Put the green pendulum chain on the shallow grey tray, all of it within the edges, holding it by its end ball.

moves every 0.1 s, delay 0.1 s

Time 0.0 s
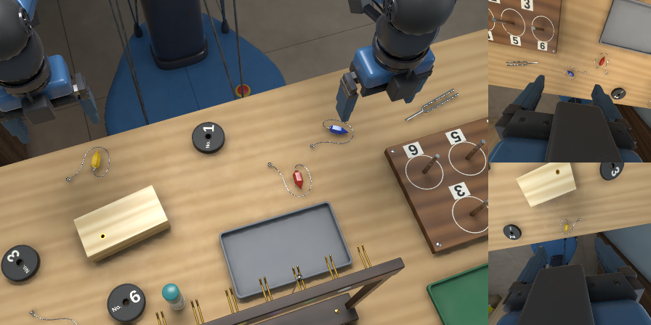C567 R429679342500600500404500470094e415644417 L548679349500600500404500470094e527634425

hold
B502500500
B508500500
B516500500
B523500500
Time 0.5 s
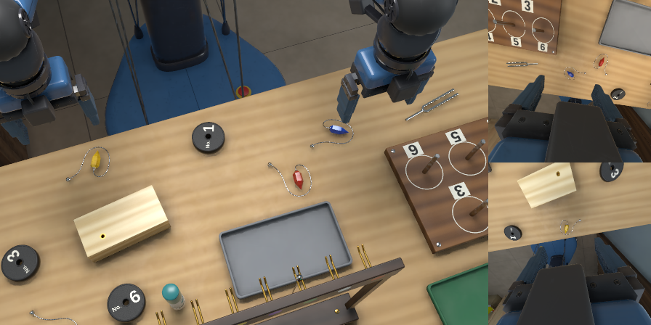C567 R429678340500600500404500470094e416644416 L548678347500600500404500470094e527634423

B527500500
L501502497 B528500500
B527500500
B523500500
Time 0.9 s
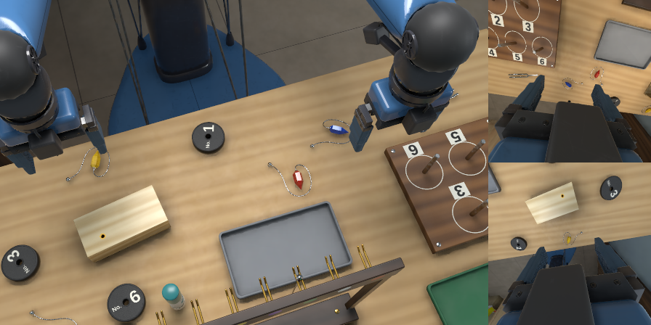C567 R433679328500600500404500470094e419644405 L552679335500600500404500470094e531634413

B517500500
B509500500
hold
hold
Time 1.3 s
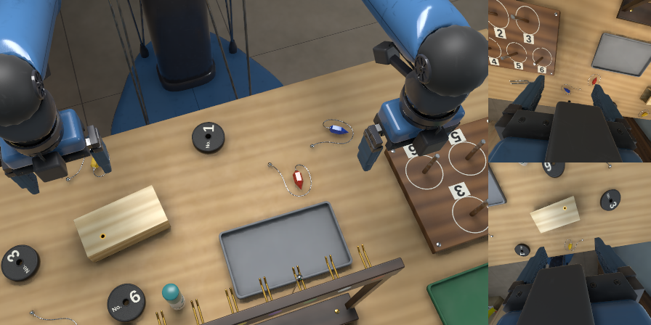C567 R435679322500600500404500470094e422644398 L554679329500600500404500470094e533634405

hold
hold
hold
hold
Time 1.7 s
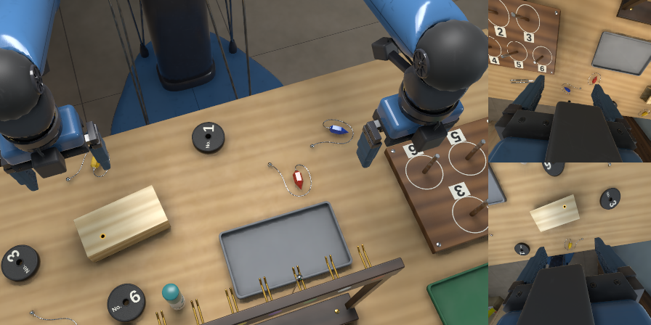C567 R435679323500600500404500470094e421644398 L554679330500600500404500470094e533634405

hold
hold
hold
L496497498497500499460
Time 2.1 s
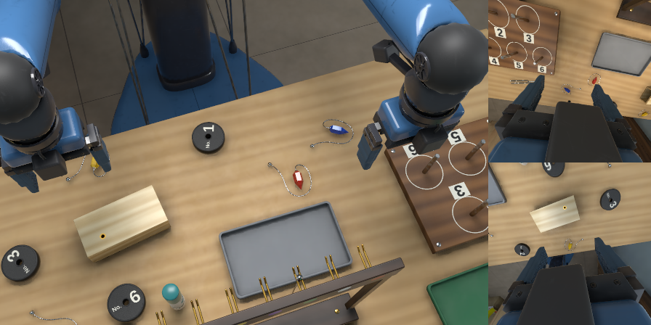C567 R435679322500600500404500470094e421644398 L554679329500600500404500470094e533634405

L492494495494500498460
L485489490490500497460
L478485485485500495460
L475483483483500494460
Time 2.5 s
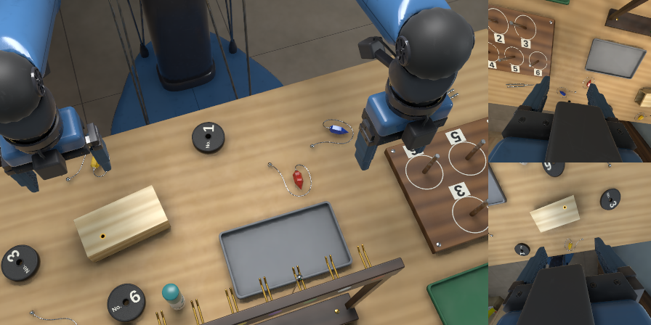C567 R435679322500600500404500470094e421644398 L549675326504599488404500470067e531636408

L475482483482500494462
L475481483482500495500
L476482482483500495500
L476482482483500494500
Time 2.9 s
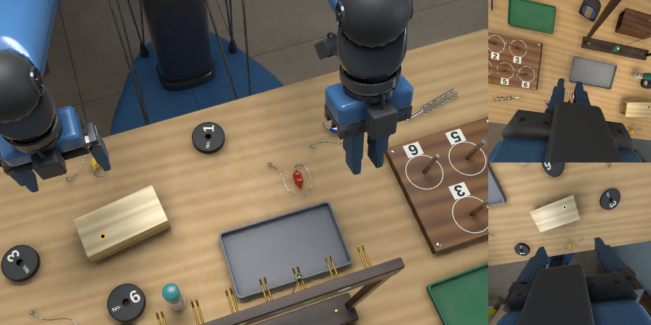C567 R435679322500600500404500470094e421644398 L537667319512592462404500470022e525639415

L476481481483500494500
L477481481482500495500
L477480481482500495500
L477481481483500494500
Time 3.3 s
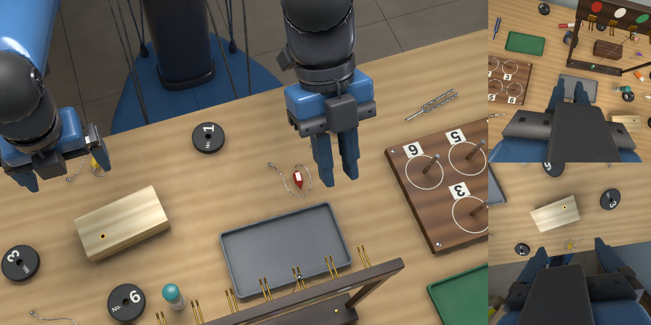C567 R435679322500600500404500470094e421644398 L527659310519577439405500470022e520641420

L477480480483500494500
L478481479482501494500
L480481478482501494500
L482481476483500495500
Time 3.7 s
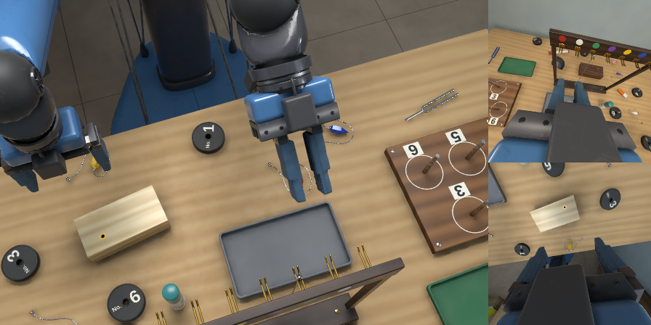C567 R435679322500600500404500470094e421644398 L517650301525556421404500471022e516642422

L483481474483500495500
L488485475484500495500
L494490477486500495500
L498493483490500497500
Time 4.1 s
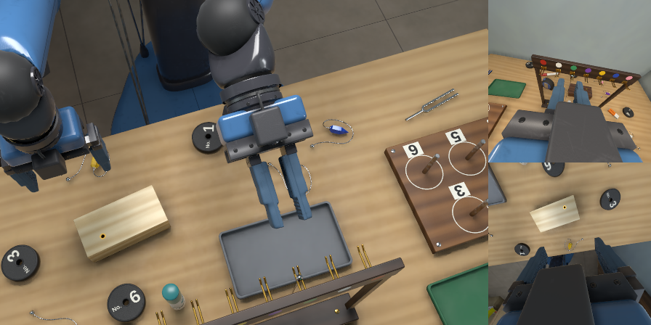C567 R435679322500600500404500470094e421644398 L510643290528533410405500470022e513640419

L500497490495501498500
L501499496498501499500
L501499499499500500500
hold
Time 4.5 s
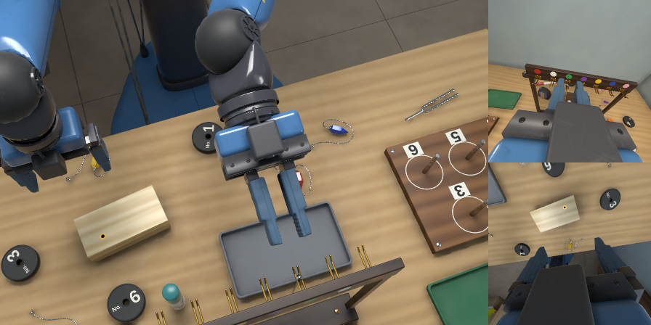C567 R435679322500600500404500470094e421644398 L510642286528526408404500471022e513640417

hold
hold
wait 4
L502503496
L504507490
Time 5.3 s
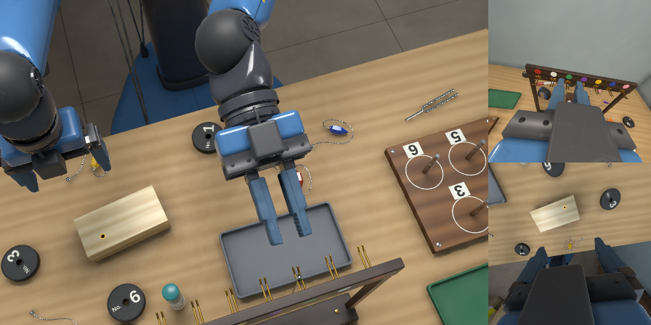C567 R435679322500600500404500470094e421644398 L510642286528526408404500471022e513640417

L505511483
L506514479
L505511482
L503507489
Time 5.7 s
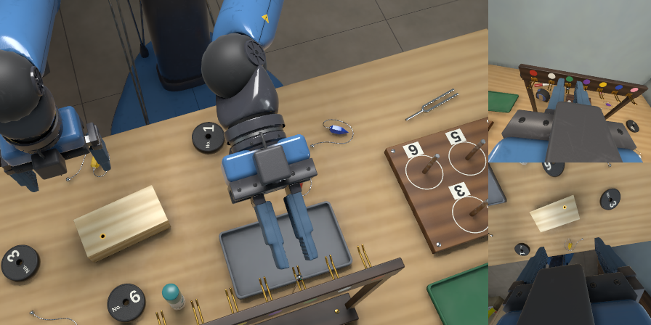C567 R435679322500600500404500470094e421644398 L512646279529526408404500470022e513637411

hold
L501499500
hold
L500500501500500500485
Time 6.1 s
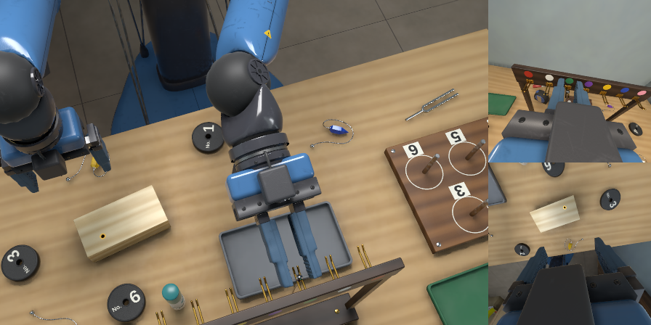C567 R435679322500600500404500470094e421644398 L513648276528526408404500471022e513636409

hold
hold
hold
L500499500
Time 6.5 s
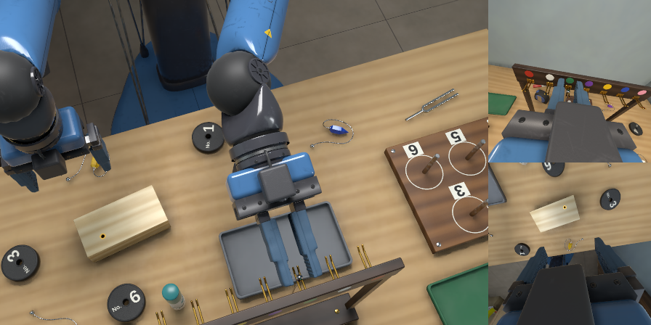C567 R435679322500600500404500470094e421644398 L513648276528526408404500471020e513636409

hold
hold
hold
hold
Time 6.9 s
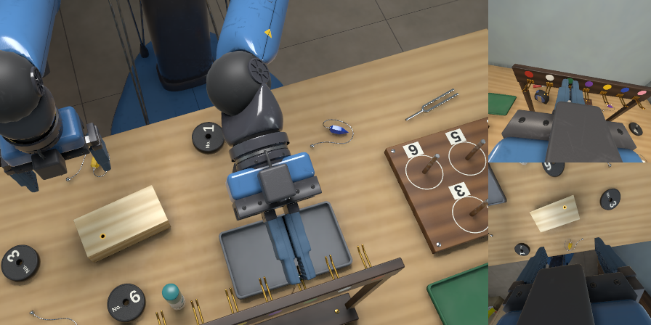C567 R435679322500600500404500470094e421644398 L513648276528526408404500471007e513636409

hold
hold
hold
hold
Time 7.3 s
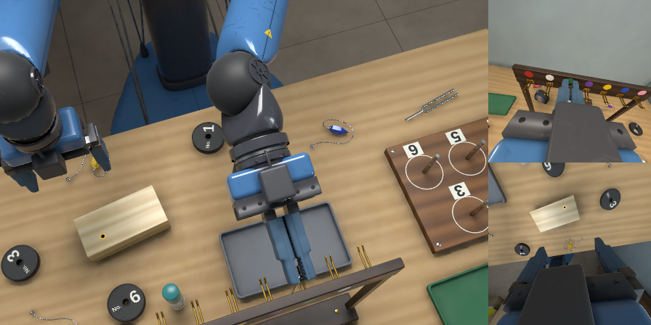C567 R435679322500600500404500470094e421644398 L513648276528526408404500471007e513636409

L497490508
L494481517
L492479524504500501500
L491481526509500503500
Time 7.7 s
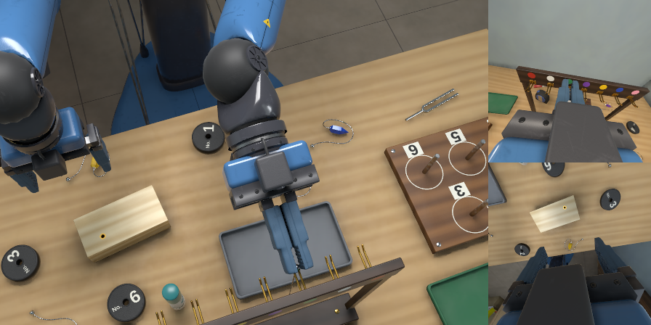C567 R435679322500600500404500470094e421644398 L512644280528526408404500471007e513637412

L489486522513500505500
L488493517516500505500
L484501519518500505500
L482508522518500506500
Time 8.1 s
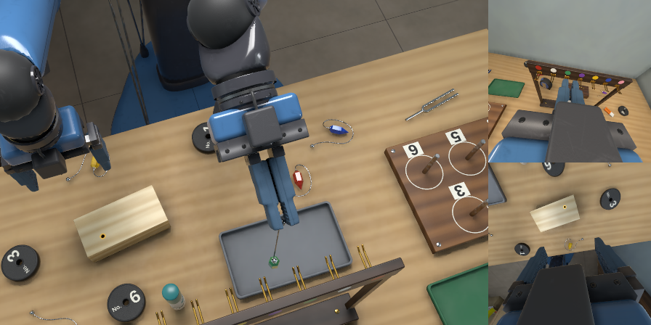C567 R435679323500600500404500470094e421644398 L508638289527541413404500471007e512638413

L485514518518500506500
L488518510518500506500
L490521503518499506500
L491520498517499505500
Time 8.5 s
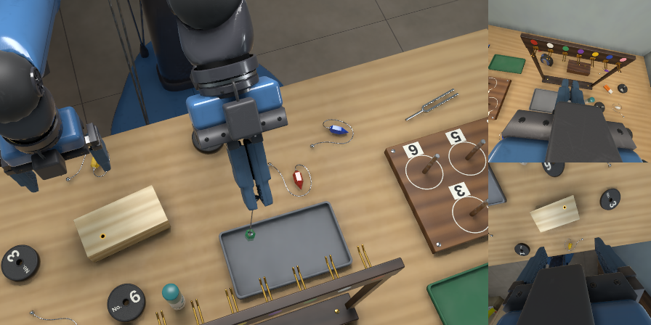C567 R435679322500600500404500470094e421644398 L501644297521567429404500471007e509636409

L493515497514500504500
L496510498510500504500
L499505500505500502500
hold
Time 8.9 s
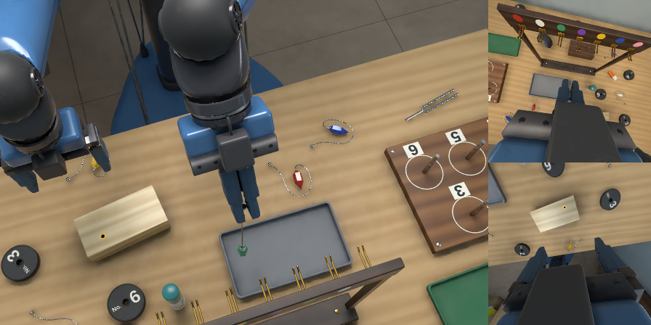C567 R435679322500600500404500470094e421644398 L498651296517582445405500470007e508631401

hold
hold
hold
hold
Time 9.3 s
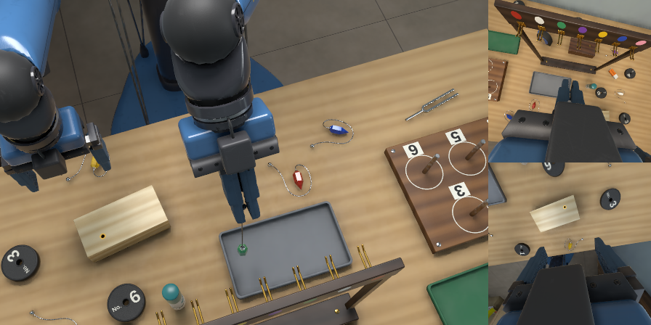C567 R435679323500600500404500470094e421644398 L498651297517583446405500470007e508631400

hold
hold
hold
hold
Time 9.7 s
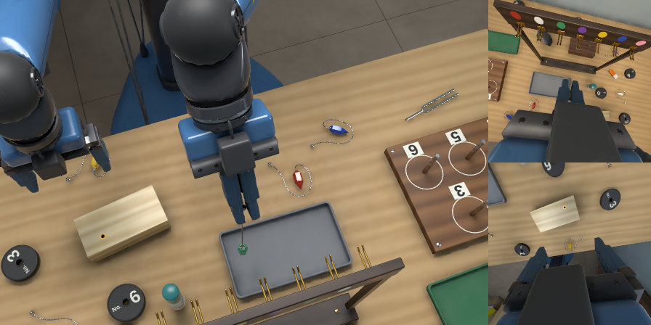C567 R435679322500600500404500470094e421644398 L498651296517583446405500470007e508631400

hold
hold
hold
hold
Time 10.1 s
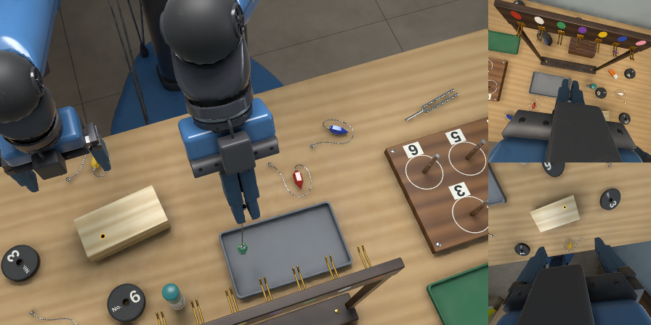C567 R435679322500600500404500470094e421644398 L498651297517583446405500470007e508631401

hold
hold
hold
hold
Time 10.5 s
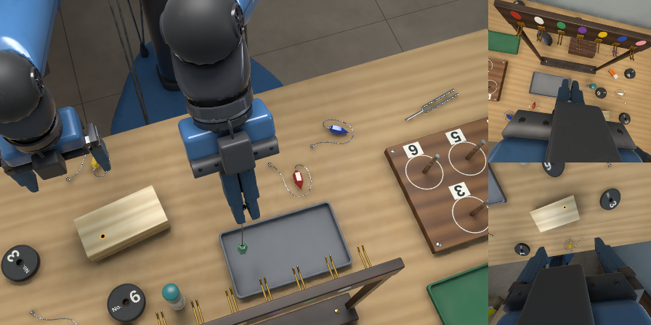C567 R435679322500600500404500470094e421644398 L498651297517583446405500470007e508631400

hold
hold
hold
L500505500501500500500
L501512501
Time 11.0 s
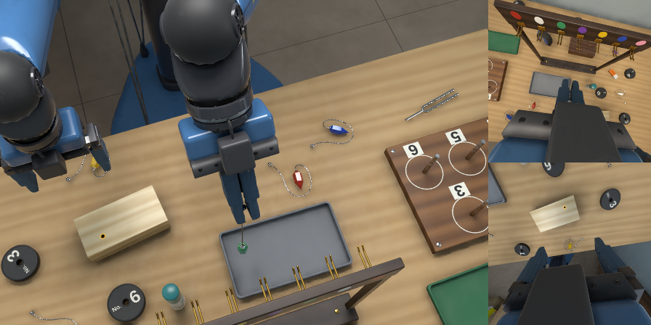C567 R435679322500600500404500470094e421644398 L498651296517583446405500470007e508631400

L501517501501500501500
L502520501502500501500
L506521502502500501500
L509520503
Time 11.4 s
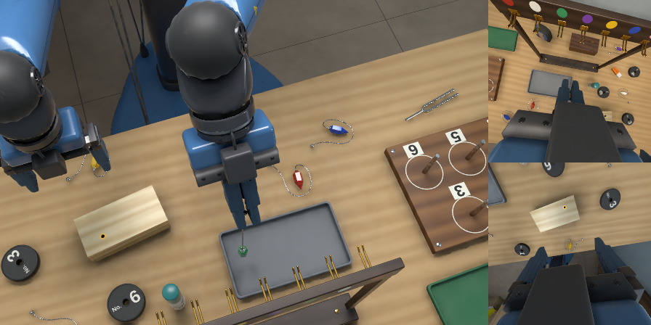C567 R435679322500600500404500470094e421644398 L498658297516584448405500470007e508631401

L512518504502500500500
L514517504502500501500
L515519505502500501500
L516523505
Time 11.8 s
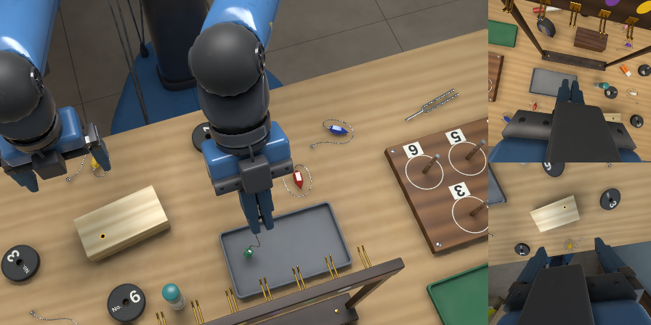C567 R435679322500600500404500470094e421644398 L503666298516585450405500470007e511633404

L518527506502500500500
L520532507502500501500
L522536507501500501500
L523539507502500501500
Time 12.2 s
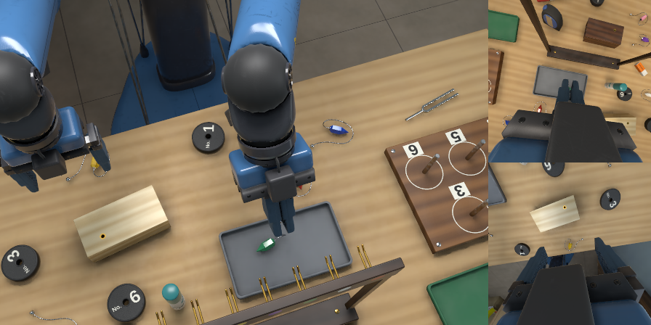C567 R435679322500600500404500470094e421644398 L511679300515587453405500470007e515635407

L523542508
L523543507
L521543507
L518539506
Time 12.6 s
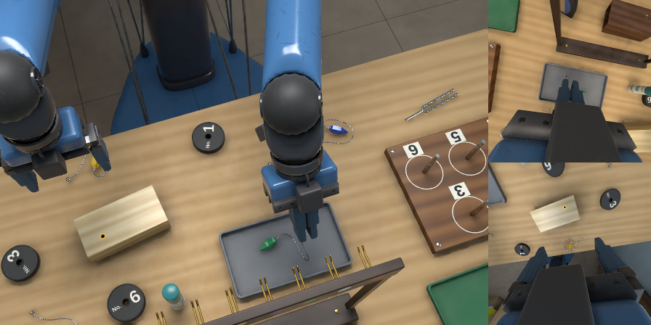C567 R435679322500600500404500470094e421644398 L522698303514588455405500470007e519637409

L514534505
L510529504
L507520502
L503512502
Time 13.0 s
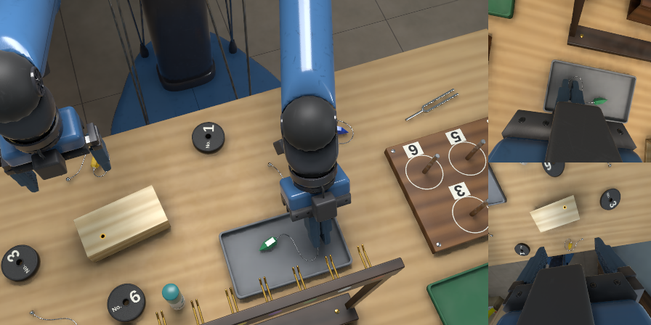C567 R435679322500600500404500470094e421644398 L528714305514588455405500470007e521636407

L501506501
hold
hold
hold
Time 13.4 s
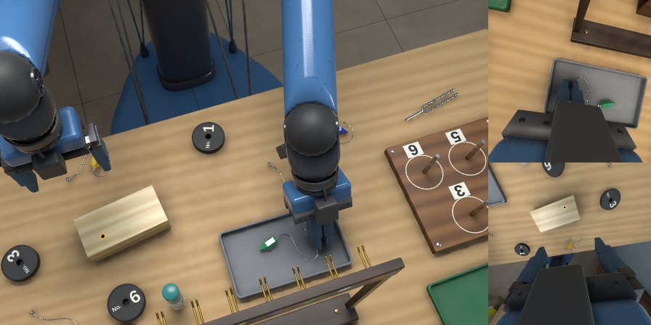C567 R435679322500600500404500470094e421644398 L529717305514588455405500470007e521635406

L500500500501500500513
hold
hold
hold
hold
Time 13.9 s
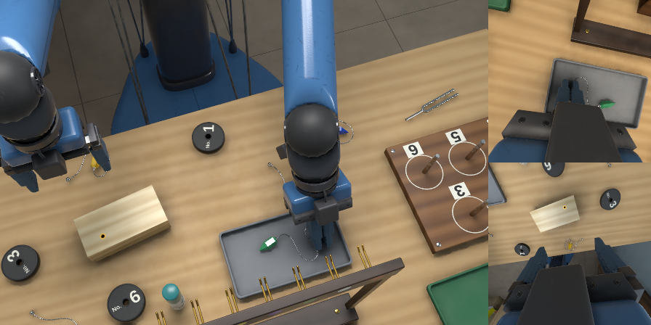C567 R435679322500600500404500470094e421644398 L529717305514588455405500470013e521635406

hold
L500495501
L500488501
L499476503
